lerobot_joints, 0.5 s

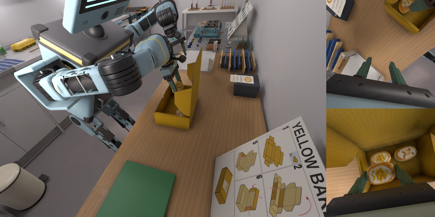R joints 133 5 -96 102 82 -86 97, 466 54 110, 35 -1 -94, 1 -100 2, 75. L joints 151 56 -101 131 95 -93 8, 426 255 183, 28 13 -95, -85 -42 -31, 50. Torso joints 380. Base. Camera 645 -554 533, -31 68 -67, 94 33 -9
{"right_j1.pos": 132.9, "right_j2.pos": 4.9, "right_j3.pos": -95.8, "right_j4.pos": 102.2, "right_j5.pos": 82.2, "right_j6.pos": -85.9, "right_j7.pos": 96.8, "right_grip.pos": 68, "left_j1.pos": 150.6, "left_j2.pos": 56.3, "left_j3.pos": -100.8, "left_j4.pos": 130.7, "left_j5.pos": 95.3, "left_j6.pos": -93.0, "left_j7.pos": 8.2, "left_grip.pos": 45, "t1.pos": 379.7, "forward.pos": 0.0, "left.pos": 0.0, "turn_left.pos": 0.0}

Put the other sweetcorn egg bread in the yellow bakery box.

{"right_j1.pos": 131.4, "right_j2.pos": 5.0, "right_j3.pos": -97.0, "right_j4.pos": 103.2, "right_j5.pos": 80.2, "right_j6.pos": -84.9, "right_j7.pos": 98.0, "right_grip.pos": 67, "left_j1.pos": 150.6, "left_j2.pos": 56.3, "left_j3.pos": -100.8, "left_j4.pos": 130.6, "left_j5.pos": 95.3, "left_j6.pos": -93.0, "left_j7.pos": 8.2, "left_grip.pos": 45, "t1.pos": 379.6, "forward.pos": 0.0, "left.pos": -0.1, "turn_left.pos": 0.0}
